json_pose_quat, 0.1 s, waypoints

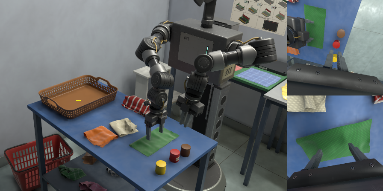R 543 102 42, -1 4 -100, -100 1 1, 84. L 559 269 194, 7 -12 -99, 1 99 -12, 14. Base. Camera 1591 918 947, -67 -58 -47, -68 73 7
{"right": {"position": [0.543, 0.102, 0.042], "rotation": [0.011, -0.705, 0.709, 0.016], "gripper": 0.084}, "left": {"position": [0.559, 0.269, 0.194], "rotation": [0.034, 0.005, 0.998, -0.061], "gripper": 0.014}, "base": [0.000, 0.000, 0.000]}

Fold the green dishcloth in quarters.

{"right": {"position": [0.543, 0.102, 0.024], "rotation": [0.012, -0.706, 0.708, 0.015]}, "left": {"position": [0.559, 0.270, 0.194], "rotation": [0.033, 0.005, 0.997, -0.063], "gripper": 0.015}}
